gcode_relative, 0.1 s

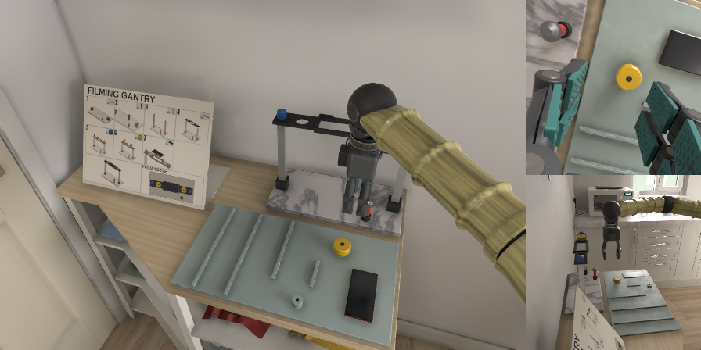R 823 -99 171, 0 0 -100, -97 -26 0, 56. Camera 232 -277 765, 61 44 -66, 56 -83 -5

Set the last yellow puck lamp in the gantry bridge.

G91 G1 X-7.6 Y1.7 Z-17.8
